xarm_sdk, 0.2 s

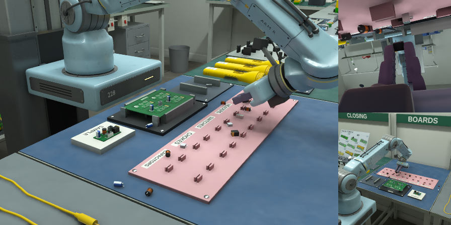R 566 -39 42, -83 6 -55, -7 -100 0, 12. Base. Camera 839 -766 319, -50 78 -38, 84 54 0
arm.set_servo_cartesian([566.1, -38.6, 42.0, 179.9, 56.7, -4.3])
arm.set_gripper_position(147)
base.move(0.0, 0.0, 0.0)

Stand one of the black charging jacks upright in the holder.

arm.set_servo_cartesian([568.7, -40.9, 32.1, 180.4, 61.7, 0.1])
arm.set_gripper_position(5)
